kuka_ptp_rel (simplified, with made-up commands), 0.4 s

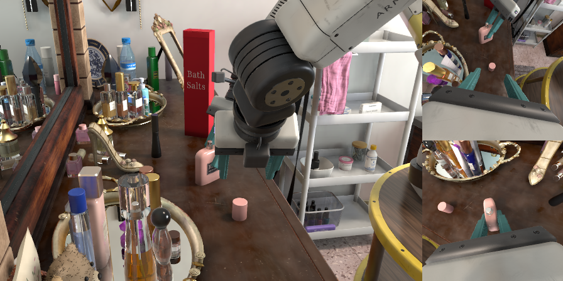R joints 68 28 34 122 33 21 74, 529 -352 908, 48 32 -82, 56 -83 0, 25. L joints -11 28 6 110 36 46 70, 517 -115 1004, -11 -59 -80, -98 18 -1, 65. Camera 689 438 1305, -18 -90 -40, -98 19 1

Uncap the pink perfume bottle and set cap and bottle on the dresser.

R: PTP_REL {A1 0.05, A2 0.03, A3 0.05, A4 0.07, A5 0.04, A6 -0.08, A7 -0.07}
R: GRIP(61.7)
